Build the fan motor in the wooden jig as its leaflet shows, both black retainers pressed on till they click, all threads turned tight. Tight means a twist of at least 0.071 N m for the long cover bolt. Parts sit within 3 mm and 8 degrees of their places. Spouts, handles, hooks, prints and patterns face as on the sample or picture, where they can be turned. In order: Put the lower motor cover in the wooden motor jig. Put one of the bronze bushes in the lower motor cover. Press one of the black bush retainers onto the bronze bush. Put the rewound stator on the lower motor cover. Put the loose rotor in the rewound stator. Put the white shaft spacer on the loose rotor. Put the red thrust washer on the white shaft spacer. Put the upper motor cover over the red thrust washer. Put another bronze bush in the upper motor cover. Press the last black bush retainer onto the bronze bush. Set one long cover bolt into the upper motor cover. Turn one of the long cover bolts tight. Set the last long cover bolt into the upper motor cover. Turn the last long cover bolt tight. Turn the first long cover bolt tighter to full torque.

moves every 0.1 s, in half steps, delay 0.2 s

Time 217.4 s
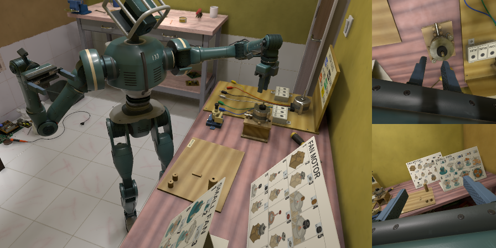C535 R393606459584507446446501416110e344677498 L587640519500600501573499569030e573617585

hold
hold
hold
hold
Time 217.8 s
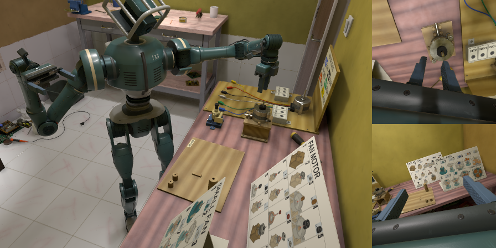C535 R393606459584507446446501416110e344677498 L587640519500600501573499569030e573617585

hold
hold
hold
hold
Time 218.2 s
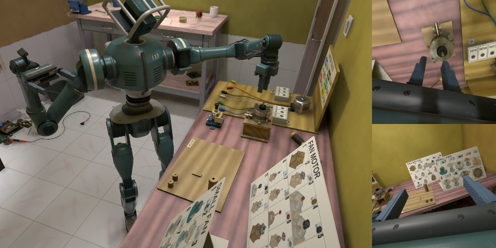C535 R393606459584507446446501416110e344677498 L587640519500600501573499569030e573617585

done
